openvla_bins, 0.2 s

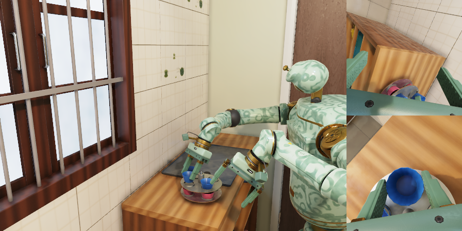R 62 240 1167, -43 90 -3, -49 -20 85, 54. L 177 242 900, -53 77 34, -80 -59 9, 110. Base. Camera 609, -1 -97 -23

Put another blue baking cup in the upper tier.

128 130 128 128 128 128 119 128 128 128 128 128 128 255 128 128 128
